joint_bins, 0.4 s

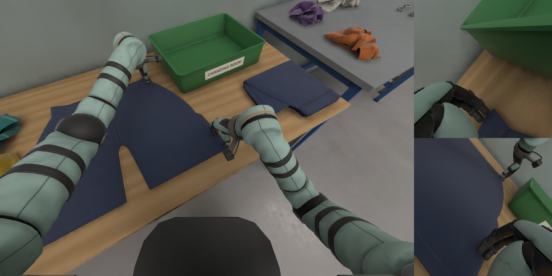R joints 34 14 -26 126 63 -122 55, 435 -42 28, 0 0 -100, 81 59 0, 38, tips 12 14 104, 18 64 106, 4 64 105. L joints 70 24 -16 49 36 -87 66, 739 263 27, 0 0 -100, -90 -43 0, 37, tips 12 -15 105, 18 -65 105, 4 -64 105. Torso joints 180. Base. Head 0 48. Camera 177 0 480, 50 0 -87, 0 -100 0

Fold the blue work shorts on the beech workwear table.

127 128 128 128 127 130 127 120 128 128 128 128 128 128 128 128 128 127 128 128 129 128 128 128 118 128 128 128 128 128 128 128 128 128 128 128 128 128 128 128
